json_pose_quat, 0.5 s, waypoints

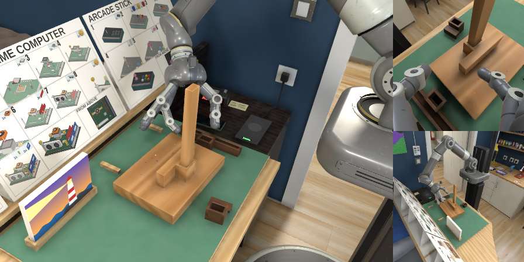R 481 107 131, -53 53 -66, 73 68 -4, 81, tips 0 -60 176, 30 125 157, 0 44 178, -30 125 156. Base. Camera 128 803 709, 35 -71 -61, -87 -49 8
{"arm": {"position": [0.481, 0.107, 0.131], "rotation": [0.388, -0.370, -0.831, -0.149], "gripper": 0.081, "thumb": [0.000, -0.060, 0.176], "index": [0.030, 0.125, 0.157], "middle": [0.000, 0.044, 0.178], "ring": [-0.030, 0.125, 0.156]}, "base": [0.000, 0.000, 0.000]}

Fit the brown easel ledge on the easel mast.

{"arm": {"position": [0.473, 0.054, 0.113], "rotation": [0.334, -0.475, -0.787, -0.207], "gripper": 0.065, "thumb": [0.000, -0.049, 0.176], "index": [0.030, 0.124, 0.158], "middle": [0.000, 0.035, 0.177], "ring": [-0.030, 0.124, 0.158]}}
